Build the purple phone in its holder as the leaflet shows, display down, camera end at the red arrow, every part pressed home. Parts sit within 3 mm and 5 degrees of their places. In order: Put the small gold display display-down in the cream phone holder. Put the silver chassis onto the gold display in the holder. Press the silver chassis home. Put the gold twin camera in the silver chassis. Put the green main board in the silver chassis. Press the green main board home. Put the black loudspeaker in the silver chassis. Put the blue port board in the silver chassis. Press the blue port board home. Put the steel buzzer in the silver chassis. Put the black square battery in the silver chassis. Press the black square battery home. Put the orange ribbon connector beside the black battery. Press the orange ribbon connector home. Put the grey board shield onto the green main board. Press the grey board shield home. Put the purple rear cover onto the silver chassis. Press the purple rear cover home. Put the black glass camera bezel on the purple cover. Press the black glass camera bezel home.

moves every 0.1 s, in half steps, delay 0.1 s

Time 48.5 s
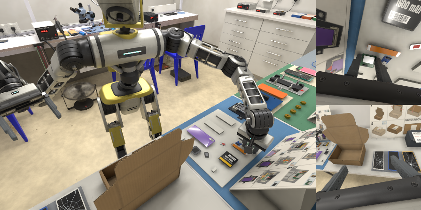C539 R414595341565552445438495422110e364621416 L597653368522595520435500576035e584589428

hold
L500500500500500500489
hold
hold
hold
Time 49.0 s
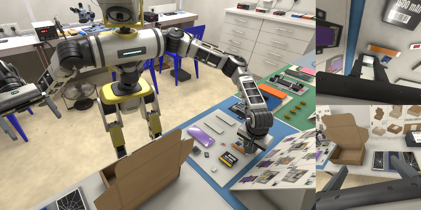C539 R414595341565552445438495422110e364621416 L597653368522595520435500576026e584589429

hold
L500494500
L499486502498498499500
L505470509493492497500
L512458517487484494500
L525458532475472488500
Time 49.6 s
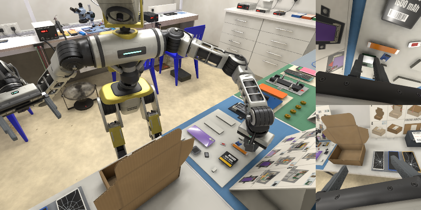C539 R414595341565552445438495422110e364621416 L597650369523596518433502574026e585587430

L533468542464464483500
L537480549459458480500
L536486550458454482500
L535490552460452490500
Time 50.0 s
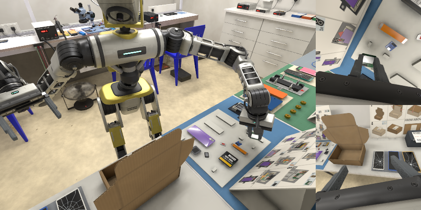C539 R414595341565552445438495422110e364621416 L603643376530595505421522557026e591584448

L537492558463450498500
L535496561472446508500
L534500563478444518500
L531504564487444527500
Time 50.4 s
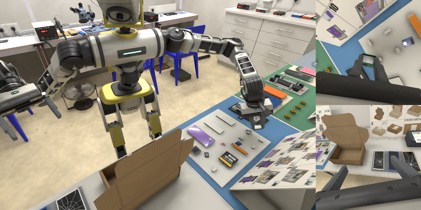C539 R414595341565552445438495422110e364621416 L611641389536593490408537511026e592580466

L531508566494444531500
L529510565500446533500
L528512567501448534500
L527516564503452530500
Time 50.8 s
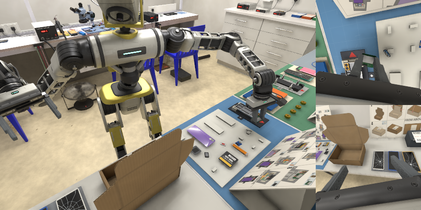C539 R414595341565552445438495422110e364621416 L617642401521598495405519474026e591577474

L526520557504458524500
L520520541502472514500
L512516526499484506500
L506508512499492502500
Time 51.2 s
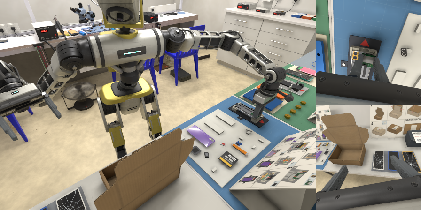C539 R414595341565552445438495422110e364621416 L623647415501600500418501443026e590576477

hold
hold
hold
L498502499
L498504499
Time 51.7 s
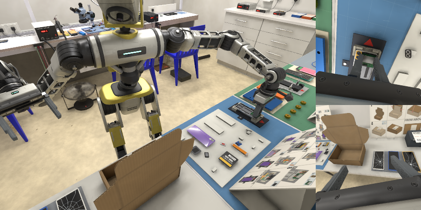C539 R414595341565552445438495422110e364621416 L624648416500600500420500440026e590576478

L500506500
L500506500
L500508500
L500508500
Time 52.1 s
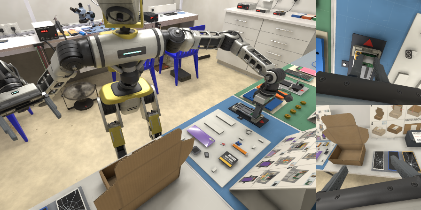C539 R414595341565552445438495422110e364621416 L624649416500600500420500440026e590576478

hold
L500502500
hold
L499502497
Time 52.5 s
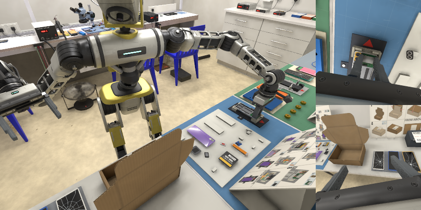C539 R414595341565552445438495422110e364621416 L624650416500600500420500440026e590576477

L500500496
L500500496
hold
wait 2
L501502498500502500506
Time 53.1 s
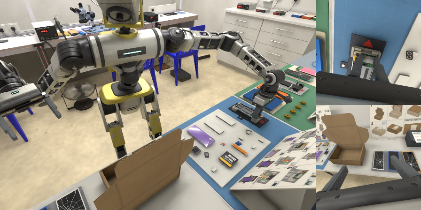C539 R414595341565552445438495422110e364621416 L624650416500600500420500440026e590577477

hold
L499502497500500500500
hold
L500498500
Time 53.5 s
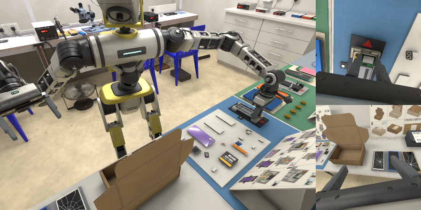C539 R414595341565552445438495422110e364621416 L624650415500600500420500440032e590577477

L500494500
L500492500
hold
hold
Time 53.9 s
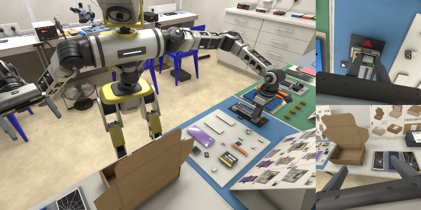C539 R414595341565552445438495422110e364621416 L623649415500600500420500440032e590577477

hold
L500500500500500500468
hold
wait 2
L499500502
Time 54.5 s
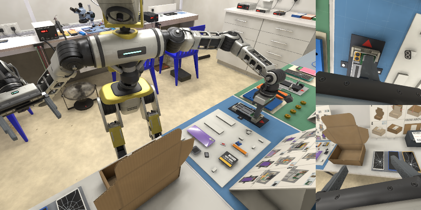C539 R414595341565552445438495422110e364621416 L623649415500600500420500440000e590577477

L497500505
L497502505
L500506504
L499508502
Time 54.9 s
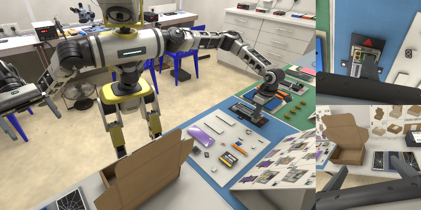C539 R414595341565552445438495422110e364621416 L623649416500600500420500440000e590576478

L500508500
hold
hold
L500504500
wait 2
L500510500
L500516500
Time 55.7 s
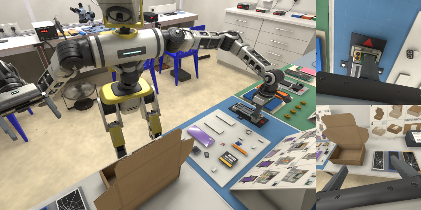C539 R414595341565552445438495422110e364621416 L623650416500600500420500440000e590576478

L500524500
L500530500
L500530500
L500528500
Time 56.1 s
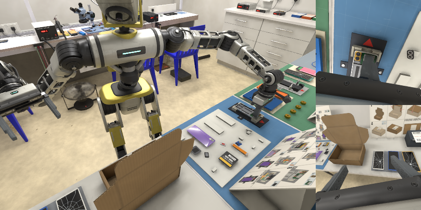C539 R414595341566552445438495422110e364621416 L623650416501600500420500440000e590577477

L500522500
L500514500
L500508500
L500504500
hold
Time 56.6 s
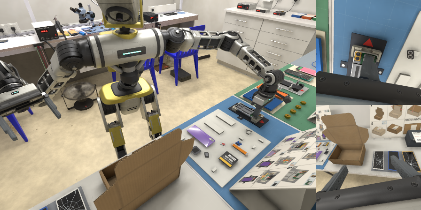C539 R414595341565552445438495422110e364621416 L623650416500600500420500440000e590577477

hold
L500494500
L500484500
L500476500
L500476500
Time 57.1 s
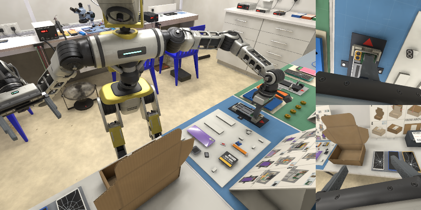C539 R414595341565552445438495422110e364621416 L623649416500600501420500440000e590576478

L500486500
hold
hold
L491496491498502499525
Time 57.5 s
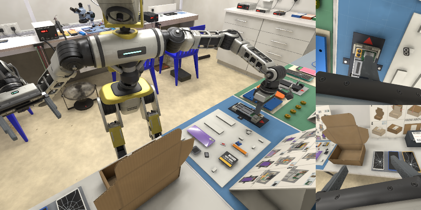C539 R414595341565552445438495422110e364621416 L623646417500600500420500440000e590575478

L480494482495504496500
L465490467492508489500
L448488455490512484500
L433488441485518480500
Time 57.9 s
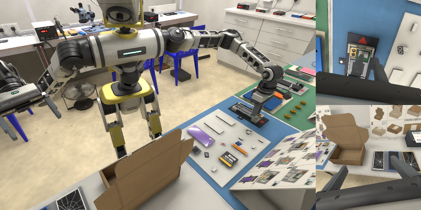C539 R414595341565552445438495422110e364621416 L619644413504600497418501443025e590575479

L424490432482524478500
L419490428480526482500
L417492427482528487500
L416496431486528493500e508516466
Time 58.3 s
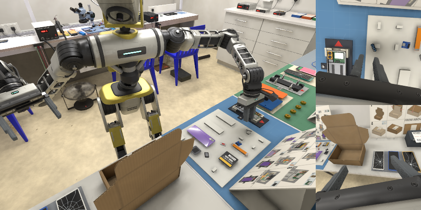C539 R414595341565552445438495422110e364621416 L606642401516598486412508454025e590575479

L413500432491530500500e509518453
L411500431496530505500
L410504432498530508500
L411506435498530508500
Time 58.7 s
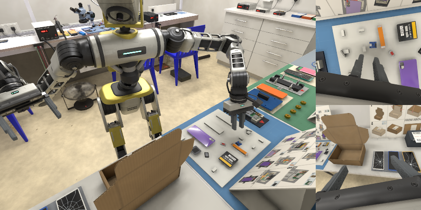C539 R414595341565552445438495422110e364621416 L588641386515595473404508473025e591580469

L412508433498528508500
L412510433499526506500
L415514437497524505500
L423518443496520503500
